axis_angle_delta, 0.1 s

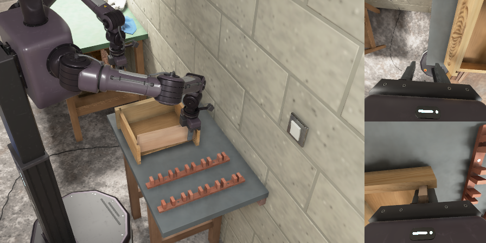R 495 -270 56, -7 1 -100, -22 -98 0, 12. L 397 123 196, 0 0 -100, -22 -98 0, 50. Base. Camera -290 -1264 1286, 45 59 -67, 80 -60 0

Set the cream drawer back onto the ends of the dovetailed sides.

right position: -0.1 0.1 -2.4; rotation: -0.26 -0.97 0.01 5.3; gripper: 0.0
left position: 0.2 -0.1 0.0; rotation: 0.56 0.82 0.10 0.1
base: 0.0 0.0 0.0
